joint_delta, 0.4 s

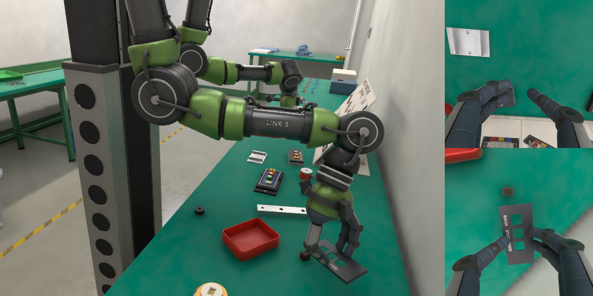R joints -10 5 85 -22 -108 -36, 495 -190 77, 25 5 -97, 68 70 22, 32, tips 0 -24 146, 12 25 147, -12 25 147. L joints 34 -18 108 -34 -68 -118, 300 438 87, 0 0 -100, 2 100 0, 25, tips 0 21 146, 12 -20 147, -12 -20 147. Torso joints 777. Base. Camera 425 -707 490, -28 87 -40, 94 33 5

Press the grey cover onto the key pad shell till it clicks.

R367443570670463774485t500517494i500485496m500485496 L500500499500500500501t500501500i500500500m500500500 B500500500
